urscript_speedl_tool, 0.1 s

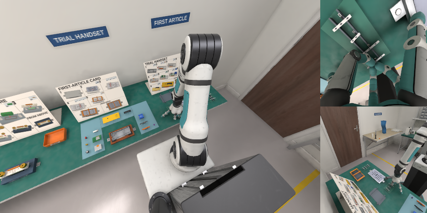R 131 800 468, 6 100 -4, 40 -6 -91, 2, tips 0 -8 133, 107 -35 135, 6 8 134, -7 7 134, -109 -36 133. Base. Camera 816, 0 82 57, 100 0 0

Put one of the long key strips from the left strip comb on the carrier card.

speedl(in_tool([0.002, 0.005, -0.039, 0.00, 0.00, 0.00]), a=5)
rq_move(254)
set_thumb([0.000, 0.000, 0.000])
set_index([0.020, -0.007, -0.011])
set_middle([0.000, 0.000, 0.000])
set_ring([0.000, 0.000, 0.000])
set_little([0.000, 0.000, 0.000])
set_base([0.000, 0.000, 0.00])
